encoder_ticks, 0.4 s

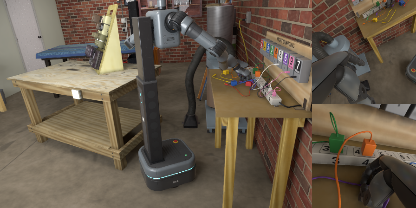R joints 41 39 -76 78 11 -63 137, 642 -192 860, 28 21 -94, 58 -82 -2, 0, tips 18 36 107, 24 49 109, 6 44 74, -13 40 65. L joints -44 31 63 132 87 -101 -34, 182 521 1111, -21 -4 -98, -92 34 18, 71, tips 17 13 122, 29 -104 124, 6 -44 75, -13 -40 67. Torso joints 807. Base. Camera -521 -1597 1438, 26 88 -39, 95 -31 -8
2511,2494,1180,2933,2174,1334,3605,0,18,36,107,24,49,109,6,44,74,-13,40,65,1549,2401,2770,3552,3041,893,1665,71,17,13,122,29,-104,124,6,-44,75,-13,-40,67,807,0,0,2048

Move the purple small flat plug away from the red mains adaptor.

2506,2530,1201,3014,2179,1285,3594,0,18,40,105,24,43,105,6,44,70,-13,40,61,1550,2401,2770,3552,3040,894,1666,71,17,13,122,29,-106,124,6,-43,75,-13,-40,67,807,0,0,2048
